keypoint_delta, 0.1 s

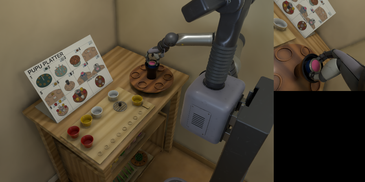R 87 825 1121, 0 100 0, -80 0 60, 39, tips 13 12 104, 20 65 105, 5 63 105, -8 36 47. Base. Camera 975, 0 68 73, 100 0 0

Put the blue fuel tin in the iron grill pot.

R500504500488499509512499491t500511498i499493499m500494498r500500500 B500500500
